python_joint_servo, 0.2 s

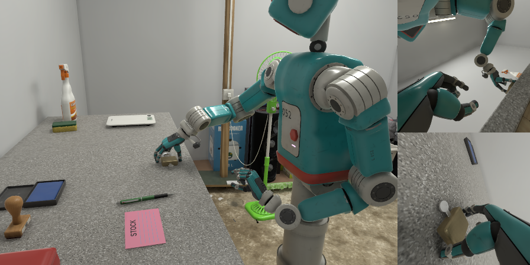R joints 21 53 -33 113 18 -68 39, 359 -230 14, 8 -22 -97, 100 3 8, 63, tips 10 -6 82, 16 67 83, 4 68 83, -6 27 44, -14 25 40. L joints -27 0 -15 97 135 -59 -157, 208 -32 28, 73 -66 -17, 3 28 -96, 12, tips 10 -15 82, 10 -46 83, 4 -29 49, -7 -26 44, -14 -26 40. Torso joints 434. Camera 449 647 372, -20 -94 -29, -98 21 1
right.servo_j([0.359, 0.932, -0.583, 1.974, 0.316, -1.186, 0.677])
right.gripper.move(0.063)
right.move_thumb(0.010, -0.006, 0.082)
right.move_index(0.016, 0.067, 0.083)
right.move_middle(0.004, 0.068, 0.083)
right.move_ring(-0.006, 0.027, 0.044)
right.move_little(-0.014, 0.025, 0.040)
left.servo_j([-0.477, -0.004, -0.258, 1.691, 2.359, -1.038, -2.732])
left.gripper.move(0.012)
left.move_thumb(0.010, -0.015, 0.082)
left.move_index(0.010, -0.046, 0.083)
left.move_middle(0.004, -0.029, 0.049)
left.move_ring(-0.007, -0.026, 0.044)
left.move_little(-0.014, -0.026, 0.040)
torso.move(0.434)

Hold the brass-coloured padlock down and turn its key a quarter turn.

right.gripper.move(0.053)
right.move_thumb(0.010, 0.000, 0.082)
right.move_index(0.016, 0.061, 0.083)
right.move_middle(0.004, 0.063, 0.083)
right.move_ring(-0.007, 0.027, 0.044)
right.move_little(-0.014, 0.026, 0.039)
left.move_thumb(0.011, -0.016, 0.082)
